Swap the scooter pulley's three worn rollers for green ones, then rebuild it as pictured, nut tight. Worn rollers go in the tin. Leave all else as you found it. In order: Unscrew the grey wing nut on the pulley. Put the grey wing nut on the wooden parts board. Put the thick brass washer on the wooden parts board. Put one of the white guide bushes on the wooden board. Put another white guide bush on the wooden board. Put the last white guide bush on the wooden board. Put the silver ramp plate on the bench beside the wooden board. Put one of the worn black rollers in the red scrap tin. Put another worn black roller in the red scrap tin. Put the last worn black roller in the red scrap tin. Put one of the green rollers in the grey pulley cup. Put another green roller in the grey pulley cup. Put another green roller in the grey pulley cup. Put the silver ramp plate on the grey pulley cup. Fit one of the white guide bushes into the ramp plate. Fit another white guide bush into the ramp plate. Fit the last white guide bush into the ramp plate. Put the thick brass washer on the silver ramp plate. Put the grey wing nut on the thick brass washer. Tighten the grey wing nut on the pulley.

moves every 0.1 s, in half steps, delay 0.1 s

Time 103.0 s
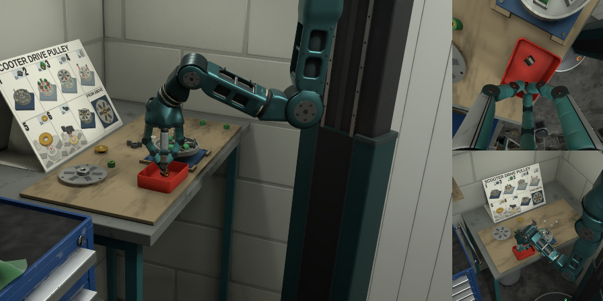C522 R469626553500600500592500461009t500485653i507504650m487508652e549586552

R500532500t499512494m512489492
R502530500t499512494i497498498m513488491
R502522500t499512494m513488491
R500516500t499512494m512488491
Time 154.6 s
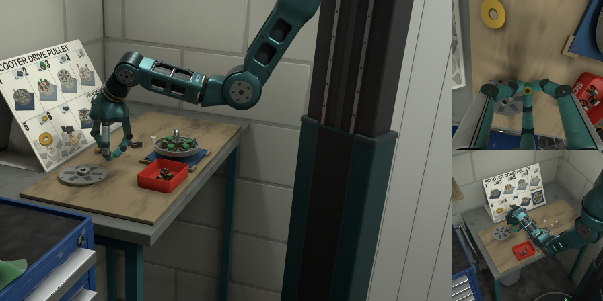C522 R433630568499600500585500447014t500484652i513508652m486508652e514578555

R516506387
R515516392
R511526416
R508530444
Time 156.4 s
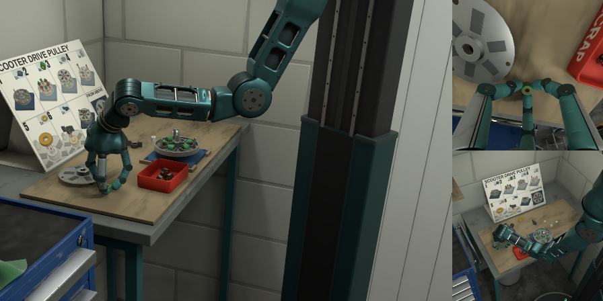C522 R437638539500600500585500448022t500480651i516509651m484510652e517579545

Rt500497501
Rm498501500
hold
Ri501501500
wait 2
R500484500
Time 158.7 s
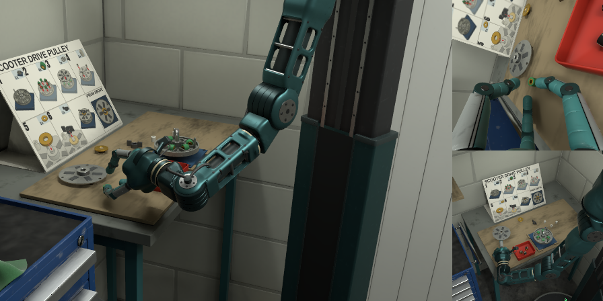C522 R443632535432550554539587469032t500476653i521512652m479512652e530582534

hold
hold
R490508508
R482514516
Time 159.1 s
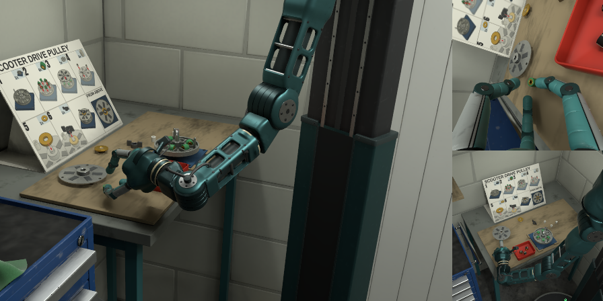C522 R443632535432550554539587469032t500476653i521512652m479512652e530582535

R479516517
R482514514
R487510511
R490508508
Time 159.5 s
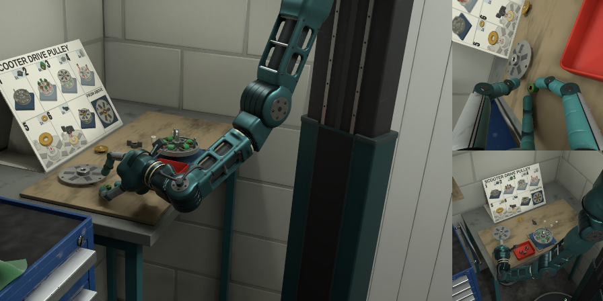C522 R439636538432550554539586469032t500476653i521512652m479512652e526580533

R495504505
hold
R500500500
Rt500503500i498499500m502499500
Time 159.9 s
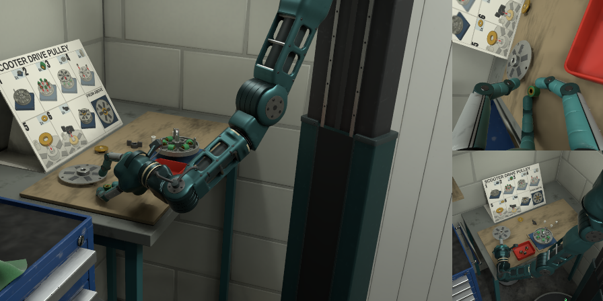C522 R437636539432550554539586469032t500476653i521512652m479512652e524580533

Rt500505500i496498500m504498500
Rt500505500
Rt500504500i496498500m504498500
Rt500502499i497499499m502499499
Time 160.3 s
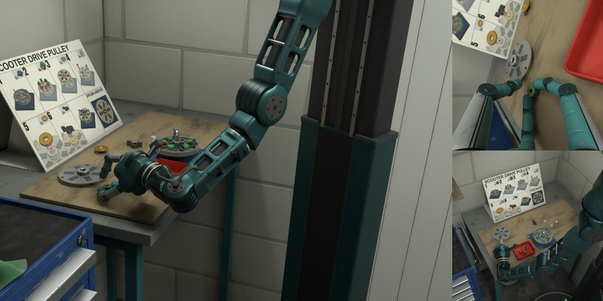C522 R437637539432550554539586469024t500481653i518510652m482510652e524580533

Rt500508496i490494495m510494495
Rt500513493i483490490m517490490
Rt500513493i482489489m518489489
Rt500508496
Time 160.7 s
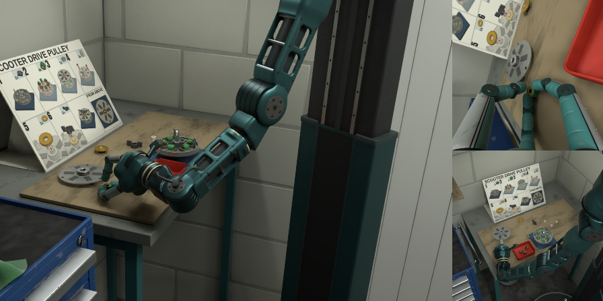C522 R437637539432550554539586469013t500492647i515509651m485509651e524580533

Rt500502499m517490490
Rt500500501i483490491m517490491
Rt500498501i484491491m516491491
Rt500498501i485491492m515491492
Rt500498502i486492493m514492493
Rt500498501i487493493m513493493
hold
Rt500498501i488493494m512493494
R500498500i489494494m511494494
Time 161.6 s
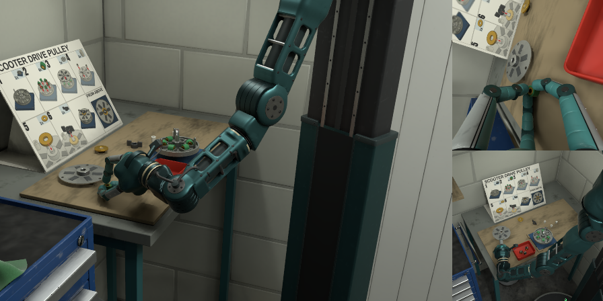C522 R437637539432550554539586469012t500493647i515509651m485509651e524580533

R500494500i488493494m512493494
R499486504500502498500
R497478520493510488500i489493494m511494494
R496472538483516477500
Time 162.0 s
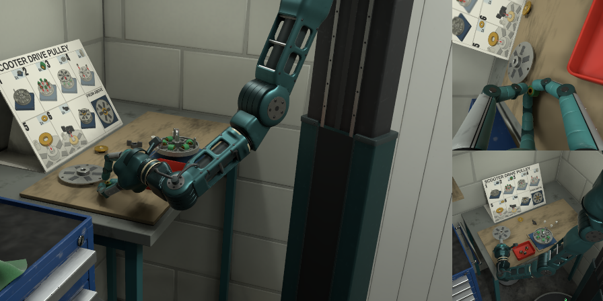C522 R437635540434552554540586468013t500492648i516509651m485509651e525580534

R496474557473514466500t500499500i489494495m510494495
R494478573467508459500
R492482580462502455500
R491488582460496455500t500501500i489493494m511494494
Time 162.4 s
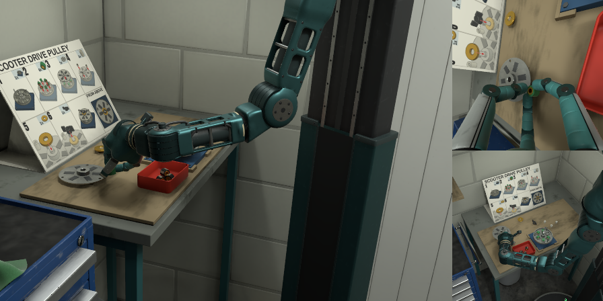C522 R437630553456578545557563447013t500491648i516509652m485509651e531583543

R491494582459490457500i487493493m512493493
R490498580459486457500t500502499m513493493
R491504578462482455500
R491512576464476456500t500499500i488493494m511493494
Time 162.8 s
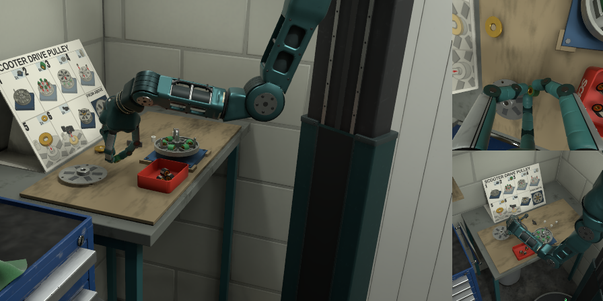C522 R435630570484597516576523439012t500492648i516509651m485509651e526583551

R494520564468474463500i489493494
R495526546478472474500
R498528524489480485500t500501500i488493494
R500524506497492495500i487492493m513493494
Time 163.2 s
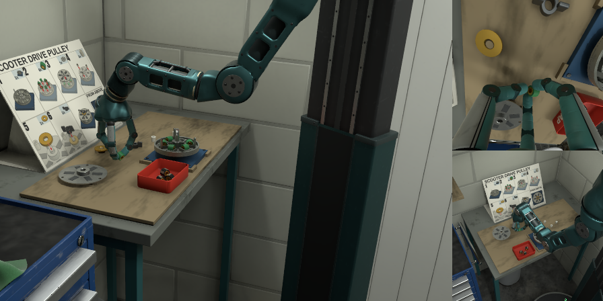C522 R434635582508600496588491453013t500491648i516509652m485509651e511576561

R502514499500498500500m513492493
hold
Rt500499500i488493494m512493494
R500502500i489494494m511494494
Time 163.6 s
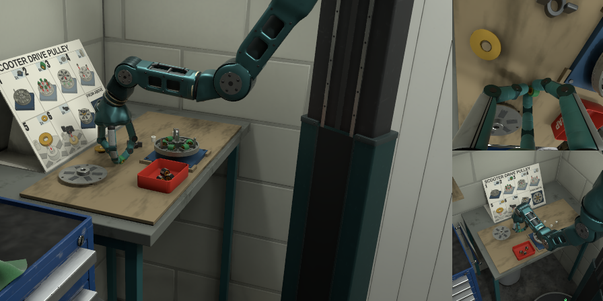C522 R435638582509599495589490455012t500493648i516509651m485509651e509575562

Rt500498501m510494495
R498500500t500497502i491495496m508495496
R496500501t500494503i495497498m505497498
R495500503t500486504i504502501m496502501
